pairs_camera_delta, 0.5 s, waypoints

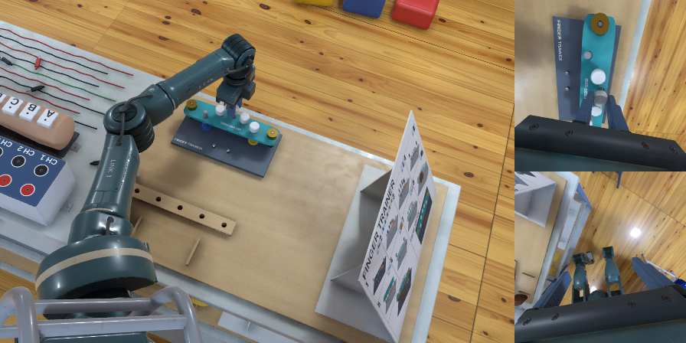R 115 392 812, -7 50 87, 31 83 -45, 110. L -58 -161 1369, -7 48 87, 47 -76 46, 24. Base. Camera 1217, 7 -50 -87

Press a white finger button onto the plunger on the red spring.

R: position x=+0 y=+0 z=+0 | L: position x=-1 y=+8 z=+15 rotation rx=+0.0 ry=+0.2 rz=-0.1 grip=-24 | base forward=+0 left=+0 turn_left=+0.0
